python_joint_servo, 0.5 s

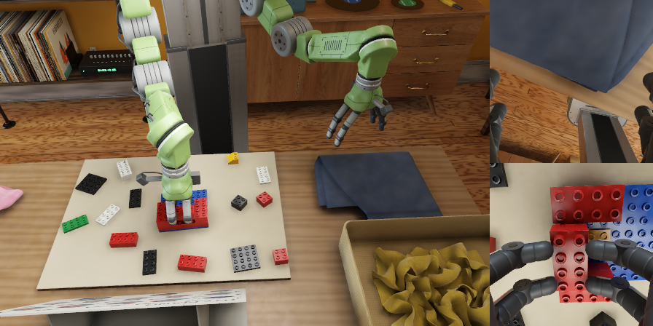R joints -4 -3 52 58 125 137 -40, 524 -177 70, -1 -5 -100, -99 14 0, 25, tips 18 -22 130, 18 20 131, -18 20 131, -18 -21 131. L joints 21 -29 84 60 116 152 -163, 427 327 143, 0 0 -100, 20 -98 0, 126, tips 18 74 147, 18 -74 147, -18 -74 147, -18 74 147. Torso joints 731. Base. Camera 1138 -145 824, -69 15 -71, 24 97 -2
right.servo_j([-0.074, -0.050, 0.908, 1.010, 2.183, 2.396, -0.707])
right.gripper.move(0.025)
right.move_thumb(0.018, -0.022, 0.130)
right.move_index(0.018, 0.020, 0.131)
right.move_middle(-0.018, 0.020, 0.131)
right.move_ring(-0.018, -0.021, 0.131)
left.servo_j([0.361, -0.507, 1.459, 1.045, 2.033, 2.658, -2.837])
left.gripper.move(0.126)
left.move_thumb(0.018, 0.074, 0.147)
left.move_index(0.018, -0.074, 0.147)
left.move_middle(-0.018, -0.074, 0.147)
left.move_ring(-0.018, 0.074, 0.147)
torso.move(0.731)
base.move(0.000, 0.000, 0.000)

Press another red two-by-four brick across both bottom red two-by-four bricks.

right.servo_j([-0.042, -0.049, 0.864, 1.038, 2.269, 2.349, -0.691])
right.gripper.move(0.011)
right.move_thumb(0.018, -0.018, 0.128)
right.move_index(0.018, 0.012, 0.127)
right.move_middle(-0.018, 0.012, 0.127)
right.move_ring(-0.018, -0.011, 0.127)
